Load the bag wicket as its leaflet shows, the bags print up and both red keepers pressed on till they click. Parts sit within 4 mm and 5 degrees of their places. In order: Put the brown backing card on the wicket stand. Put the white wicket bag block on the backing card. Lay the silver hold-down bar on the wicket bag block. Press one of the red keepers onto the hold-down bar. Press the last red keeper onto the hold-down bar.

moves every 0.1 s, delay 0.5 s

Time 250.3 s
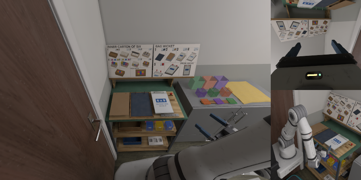C542 R592621326451507587413505451110e584532272

hold
B497500500
B488500500
B478500500
B469500500
B461500500
B457500500
B456500500
B458500500
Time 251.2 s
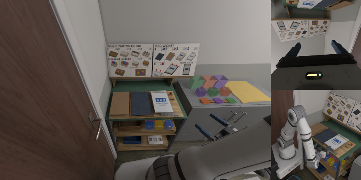C542 R592621326451507587413505451110e584532271

B463500500
B471500500
B482500500
hold
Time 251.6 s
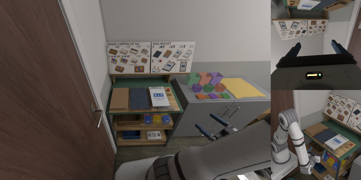C542 R592621326451507587413505451110e584532274

hold
hold
hold
hold
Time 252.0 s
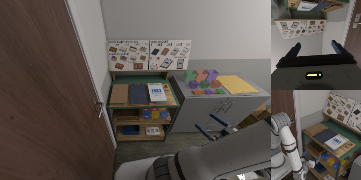C542 R592620326451506587413505451110e584532272

hold
R500501500
R500505500e500505500
R500511500e499512500
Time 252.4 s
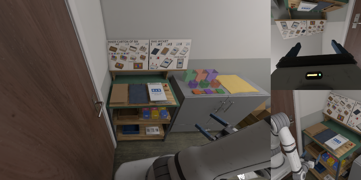C542 R592621326451507587413505451110e584532272

R500518500e499518500
R500524500e503523500
R500527500e506525501
R500524500e503523500
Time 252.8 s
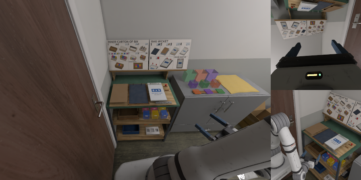C542 R592621326451507587413505451110e585532272

R500520500e499521500
R500520500e499521500
R500521500e500521500
R500521500e500521500
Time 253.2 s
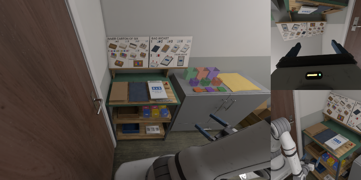C542 R592622326451507587413505451110e585531272

R500520500e499520500
R500520500e499520500
R500520500e499520500
R500516500e496518500
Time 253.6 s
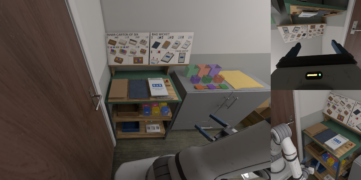C542 R592622326451507587413505451110e586533272

R500510500e494513500
hold
hold
hold
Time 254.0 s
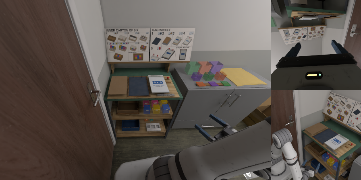C542 R592622326451507587413505451110e586532272

hold
hold
R494499504498499498493
R488498509496498495486
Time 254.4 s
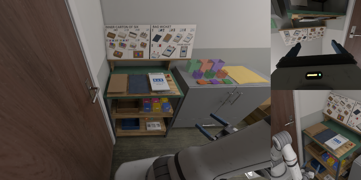C542 R592620326451507587413505451110e584532272

R481497516494497491500
R476496521492496489480
R473496523491495487500
R472497524490495486491
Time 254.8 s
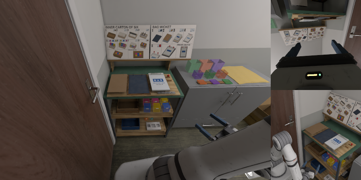C542 R591620327451508587413506450110e583531272

R473497524490495485500
R472497524490495485493
R471497524491496485500
R470498525492496484494
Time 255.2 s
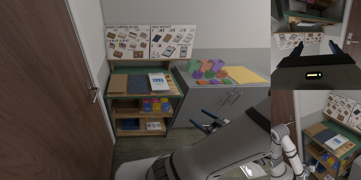C542 R583619334449522583417512446090e572526275

R467498525492496483500
R465498525492496483493
R462498524494496483500
R460499524495496483493
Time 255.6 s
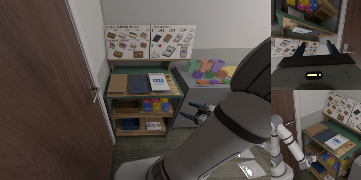C542 R570618345450545574425521437075e551519275

R458501524497497483500
R457502524499498482493
R456504522502498483500
R455505522504497483494
